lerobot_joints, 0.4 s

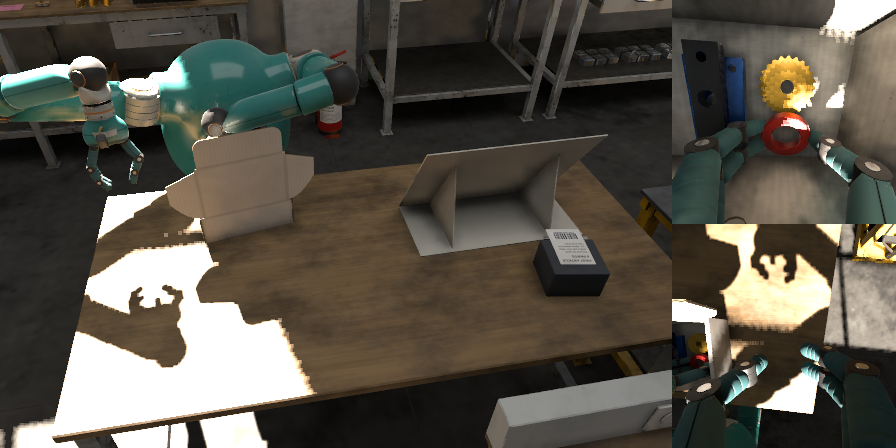R joints 111 105 -46 127 -66 101 -34, 388 -310 192, 21 -1 -98, -1 -100 1, 36, tips 0 -27 146, 12 26 147, -12 27 147. L joints 136 32 -88 113 -77 72 17, 341 -82 24, 2 -5 -100, -1 -100 5, 46, tips 0 35 145, 12 -28 146, -12 -29 147. Torso joints 369. Base. Camera 1463 -188 902, -71 26 -66, 35 94 0
{"right_j1.pos": 111.3, "right_j2.pos": 104.8, "right_j3.pos": -46.3, "right_j4.pos": 127.3, "right_j5.pos": -65.8, "right_j6.pos": 100.8, "right_j7.pos": -34.0, "right_grip.pos": 29, "right_thumb_x.pos": 0.0, "right_thumb_y.pos": -26.9, "right_thumb_z.pos": 145.7, "right_index_x.pos": 11.5, "right_index_y.pos": 26.0, "right_index_z.pos": 146.7, "right_middle_x.pos": -11.5, "right_middle_y.pos": 26.6, "right_middle_z.pos": 146.6, "left_j1.pos": 136.1, "left_j2.pos": 31.6, "left_j3.pos": -88.3, "left_j4.pos": 112.9, "left_j5.pos": -76.6, "left_j6.pos": 71.7, "left_j7.pos": 17.2, "left_grip.pos": 37, "left_thumb_x.pos": 0.0, "left_thumb_y.pos": 34.8, "left_thumb_z.pos": 145.2, "left_index_x.pos": 11.5, "left_index_y.pos": -28.2, "left_index_z.pos": 146.0, "left_middle_x.pos": -11.5, "left_middle_y.pos": -28.5, "left_middle_z.pos": 146.5, "t1.pos": 369.3, "forward.pos": 0.0, "left.pos": 0.0, "turn_left.pos": 0.0}

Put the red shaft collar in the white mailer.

{"right_j1.pos": 111.3, "right_j2.pos": 104.8, "right_j3.pos": -46.2, "right_j4.pos": 127.3, "right_j5.pos": -65.8, "right_j6.pos": 100.8, "right_j7.pos": -33.9, "right_grip.pos": 29, "right_thumb_x.pos": 0.0, "right_thumb_y.pos": -26.8, "right_thumb_z.pos": 145.6, "right_index_x.pos": 11.5, "right_index_y.pos": 25.3, "right_index_z.pos": 146.7, "right_middle_x.pos": -11.5, "right_middle_y.pos": 26.3, "right_middle_z.pos": 146.5, "left_j1.pos": 136.5, "left_j2.pos": 31.9, "left_j3.pos": -87.7, "left_j4.pos": 112.7, "left_j5.pos": -75.7, "left_j6.pos": 72.3, "left_j7.pos": 16.9, "left_grip.pos": 45, "left_thumb_x.pos": 0.0, "left_thumb_y.pos": 40.2, "left_thumb_z.pos": 145.3, "left_index_x.pos": 11.5, "left_index_y.pos": -35.1, "left_index_z.pos": 146.0, "left_middle_x.pos": -11.5, "left_middle_y.pos": -35.4, "left_middle_z.pos": 146.6, "t1.pos": 369.3, "forward.pos": 0.1, "left.pos": 0.1, "turn_left.pos": 0.0}
